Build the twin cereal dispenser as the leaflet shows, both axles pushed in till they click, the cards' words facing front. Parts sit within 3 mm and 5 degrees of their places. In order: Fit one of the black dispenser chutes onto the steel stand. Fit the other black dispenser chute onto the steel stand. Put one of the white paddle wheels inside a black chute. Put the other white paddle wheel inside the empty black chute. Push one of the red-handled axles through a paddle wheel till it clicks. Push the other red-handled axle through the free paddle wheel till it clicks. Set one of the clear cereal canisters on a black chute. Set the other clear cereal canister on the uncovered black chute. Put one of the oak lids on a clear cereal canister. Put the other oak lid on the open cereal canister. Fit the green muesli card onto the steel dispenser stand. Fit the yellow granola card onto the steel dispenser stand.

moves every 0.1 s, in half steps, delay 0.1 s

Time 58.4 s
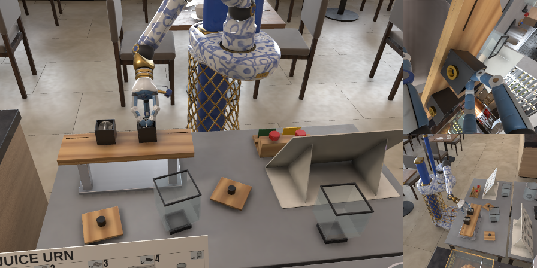C538 R457671481510561422505421439068t500389629i506504646m493504646e499573557

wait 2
R500500500
hold
Rt500501501i504503500m496502500
hold
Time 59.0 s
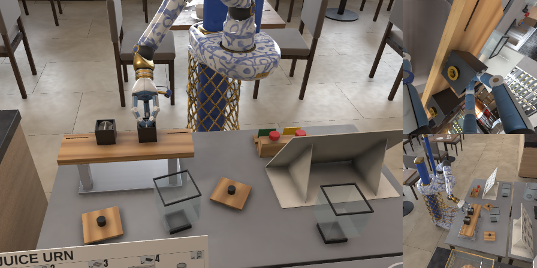C538 R457671481510561422505421439069t500389629i507504646m493505646e499573557

Ri504502500m496502500
Ri505502500m495502500
Ri505501500
Ri505501500m495501500
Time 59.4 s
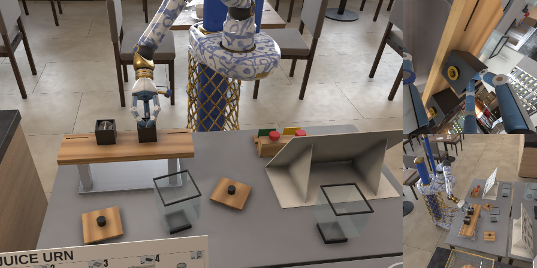C538 R457671481510561422505421439074t500390630i510507645m490507645e499573557

Ri507501500m493500500
Ri507501501m491500501
Ri506501502m489500503
Ri503498502m490498503
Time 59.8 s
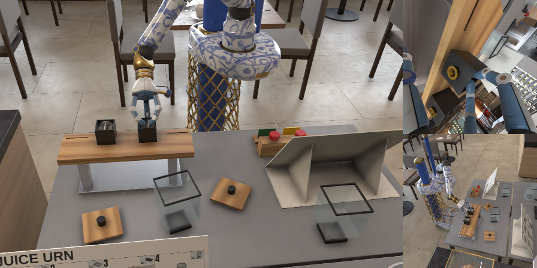C538 R457671481510561421505421439078t500390630i514509645m488508644e499573557

hold
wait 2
R498496499
R498484499
R498468499
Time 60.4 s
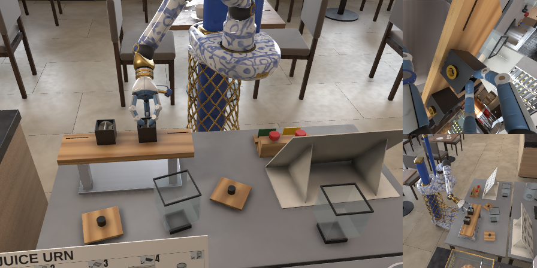C538 R457670481510561422505421439079t500390630i514507646m485507645e499572557

R500456500i497501500m505502501
R502460501i497501500m509503500
R500472500m507501500
Rm502499500
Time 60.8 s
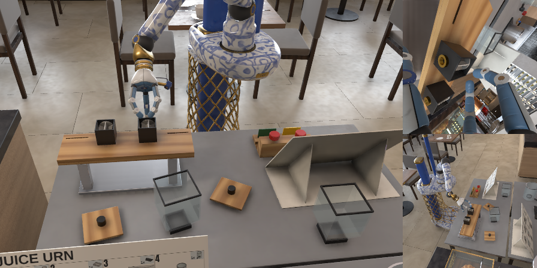C538 R457663481510561422505421439078t500390630i513508646m487509647e501568559

Rt500499499
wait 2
R500498500
R500496500
hold
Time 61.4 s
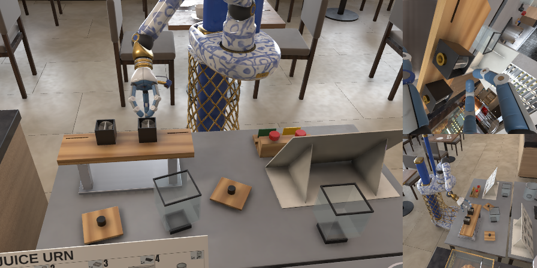C538 R457662481510561422505421439078t500389629i513507646m487508647e502567560

hold
R512502503504500500500t500511508i506504501m494503500
R529504506506500501500t500535518i519511501m481511500
R556506512512500503500t500538516
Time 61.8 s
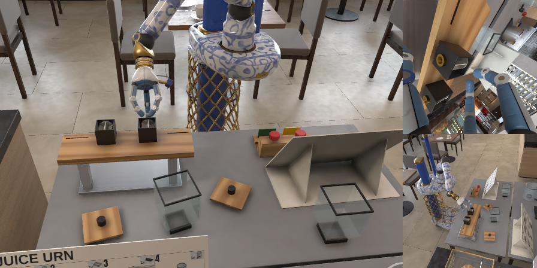C538 R458662482510563423505422438078t500396634i516509647m485509647e503566560

R580510515520500503500t500530508
R603514520525500502500t500519502
R618518522528498504500t500516500i502501499
R623522525530498505500t500517500
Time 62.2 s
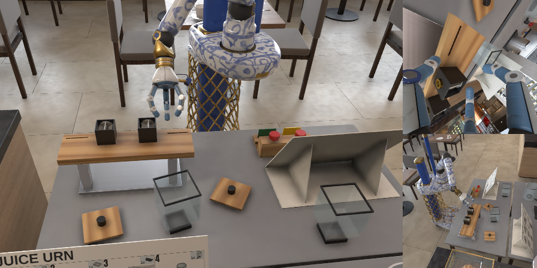C538 R476664486508573432507431427076t500435647i532518647m469518647e513559561

R626526525530500505500t500517500
R624528524529500502500t500513500
R624528524529500502500t500512500
R622530524531498503500t500501500i498499500m502499500
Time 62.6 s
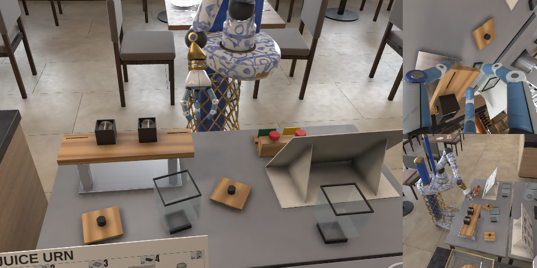C538 R505671492506587451509450414063t500456647i532518646m468519647e531552563

R622530524530498505500t500505499i491495498m509495498
R620530523528498504500t500505500i500501500m499500500e605512488
R620530523528500504500t500505500i502502501m497501500e616520488
R623530523529500502500t500503500i505503501e620528493
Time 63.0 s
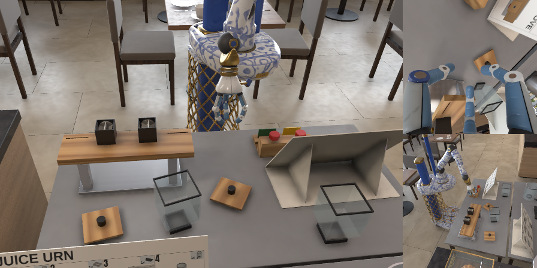C538 R527676497504594467511467406054t500461647i528517646m471516646e546552562

R622530524529500502500e617536498
R623532525528500504500t500501500e611542503
R622530524528500504500e601546504
R608530520527500503500e582546504
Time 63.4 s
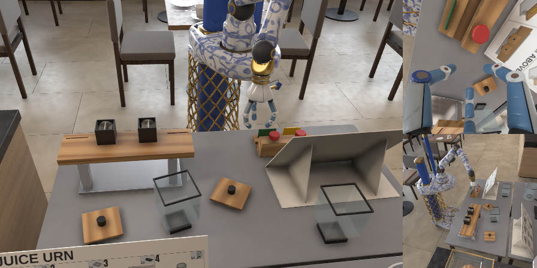C538 R553683503501599487512487402058t500462647i532519647m468518646e570559562

R588528517521498501500e561542500
R554530512512498500500e535532496
R523528505506500499500
R504518500
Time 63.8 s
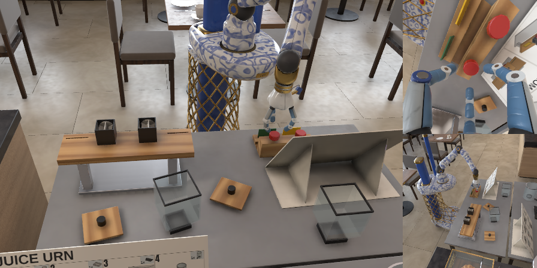C538 R569689506499600500513500401058t500463647i532519647m468518646e584568562

hold
hold
hold
hold
R498506499
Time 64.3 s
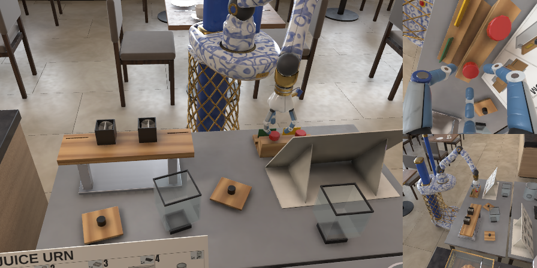C538 R569690506500600500512500401058t500463647i532519647m468518646e584569561

R498514496
R499524494
R499532497
R498528499
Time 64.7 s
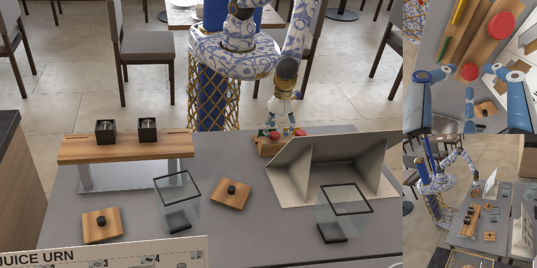C538 R569695505500600500513500401058t500463647i532519647m468518646e584573558

R498518499
R500508500
hold
hold
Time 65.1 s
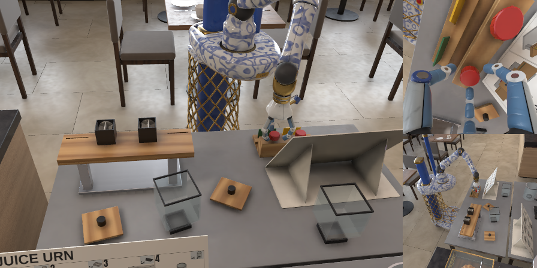C538 R568698505500600500513500401058t500463647i532519647m468518646e584574557

hold
Rt500506500i495497500m505498500
Rt500511500i491494500m509495500
Rt500512500i490494500m510494500
Rt500512500i490494500m510494500
Rt500505500i493496500m507496500
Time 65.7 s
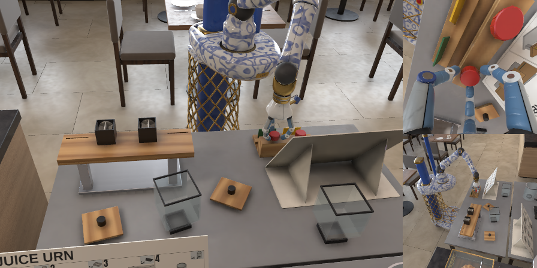C538 R568698505500600500513500401041t500472647i525514647m475514646e584574557

Rt500508497i490494496m509495496
Rt500517491i478487487m521488488
Rt500527484i467481476m532482477
Ri467481476m532482477
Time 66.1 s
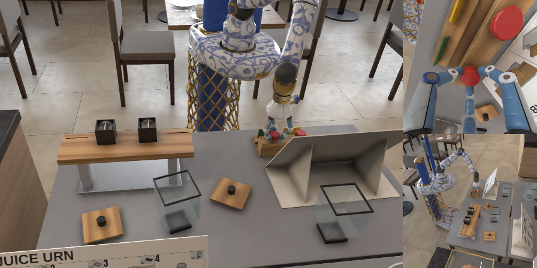C538 R568698505500600500513500401032t500476647i521512647m479512646e584574557

Rt500527485m532482477
Ri467479476m533482477
Rt500527485i467479475m533481476
Rt500527484i466478474m534481475
R500492500t500528484i466478473
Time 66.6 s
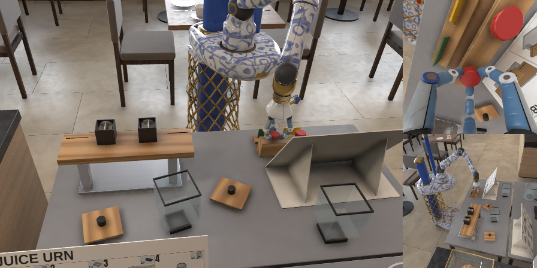C538 R568698505500600500513500401031t500478646i520513646m479512646e584574557

R500480500
R499464502
R500446500
R500434500
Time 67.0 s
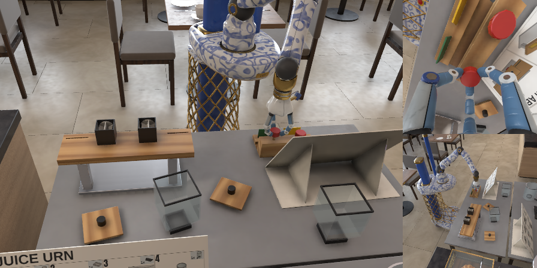C538 R568692505500600500512500401031t500478646i520513646m480512646e584571559

R502430501
R486434496497506501500
R462438486488516500500e484466525
R430448475479530496500e468462518
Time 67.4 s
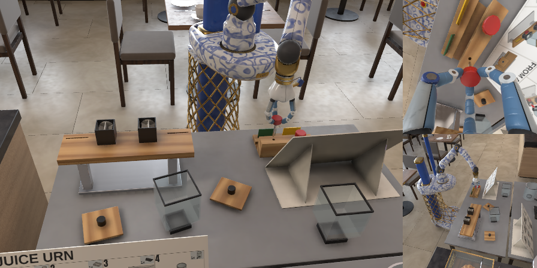C538 R565677504500600496507496400031t500478646i520513646m480512646e581561567

R401464469470544491500e444460507
R381476468464550487500e421460498
R377478470461552483500e402460498
R385478480463550479500e395462502
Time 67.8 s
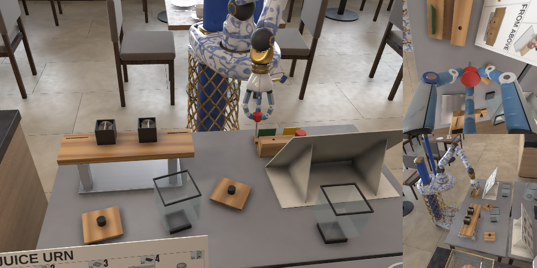C538 R543670497504596471472473408031t500478646i520513646m479512646e565553567

R397482487468544480500
R408484492471538479500
R415484496472536478500
R409482502469538474500
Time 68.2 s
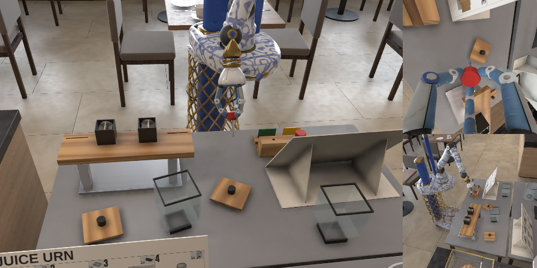C538 R525667494507587452445463425031t500478646i520513646m479512646e550549567

R396480504466540467500
R388480510463542461500i467477473m535482475
R385480518461540457500
R387480526460538454500
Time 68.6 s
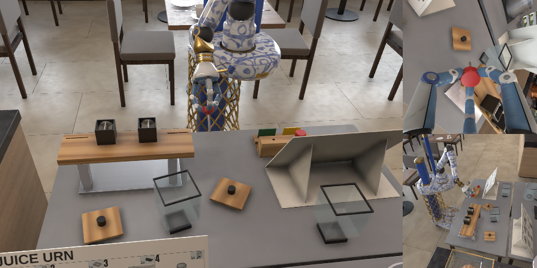C538 R503663495509571430417466455031t500478646i521512646m480512646e537550565

R389480534461534450500
R394484542461530445500
R397488548462526443500
R401504553462522441500
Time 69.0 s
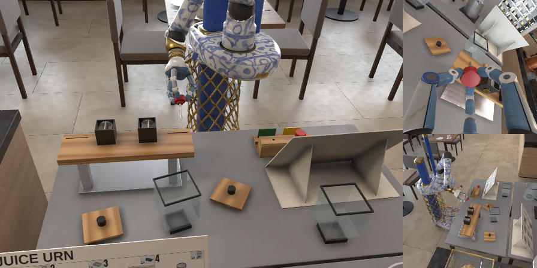C538 R480658502511544411402492484031t500478646i521512646m480512645e517558561

R403530560463516439500
R411556562465512443500
R421578562467508447500e363638537
R438582542472504454500e380626559
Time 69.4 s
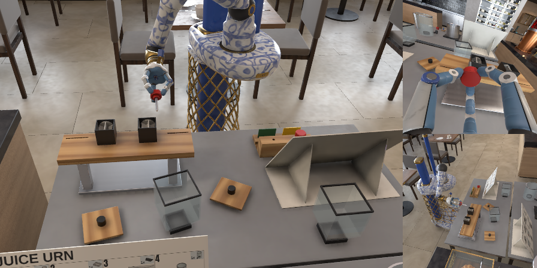C538 R458667516512512402406535493031t500478646i521512646m480512645e482585565

R457566508479502466500e415596560
R478540482488500478500e458560533
R496518469i465478473m533480475
R504506474
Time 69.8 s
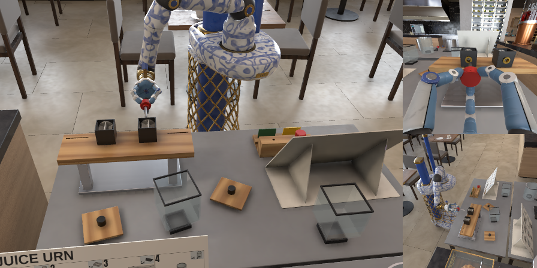C538 R452676515513499401414550489031t500478646i521512646m480512645e470599573

R506500487
R502500497
hold
hold
hold
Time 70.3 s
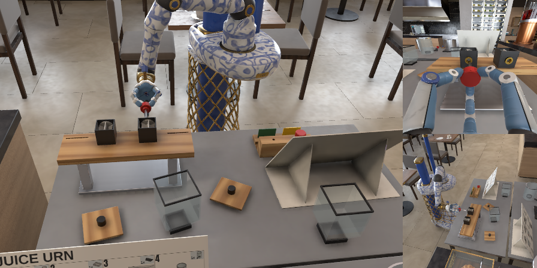C538 R453676513513500401414550489031t500478646i521512646m480512645e471599572

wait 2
R501500498
R502500497
R505500496498502499500
R505502496
R506502494
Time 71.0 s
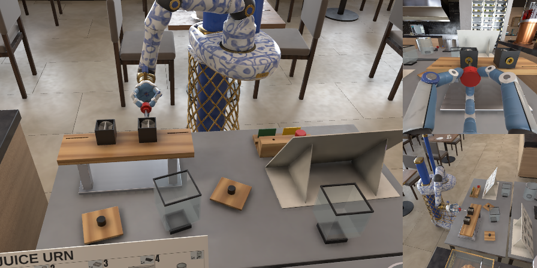C538 R453677512512500401414550489031t500478646i521512646m480512645e471599571

R505502492
R505502492
R504500490
R502500489
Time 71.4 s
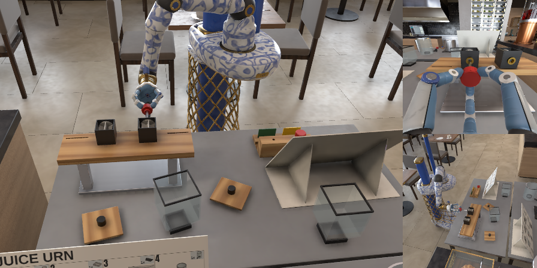C538 R454677510512499401414550489031t500478646i521512646m480512645e471600570

R502500489
R502500489
R502500489
R500500488
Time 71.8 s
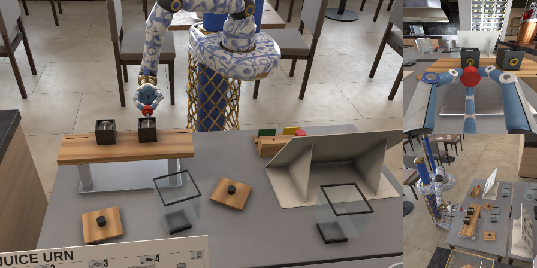C538 R455677508512499401414550489031t500478646i521512646m480512645e472600569

R500498488
R502498489
R502498489498502499500
R503500488t500527484i466477472
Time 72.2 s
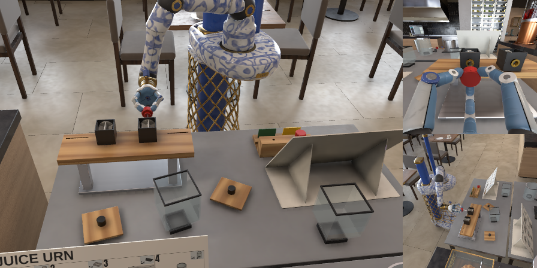C538 R455677506512499401414550489031t500478646i521512646m480512645e472600569

R503500488500500500500
R502500489
R502500489
R502500489
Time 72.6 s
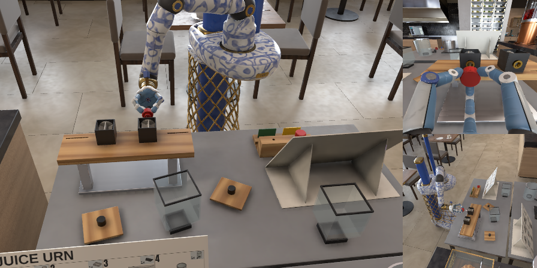C538 R455677503511499401414550489031t500477646i521512646m480511645e473600568

R500498488
R500498488
R502500489
R502500489
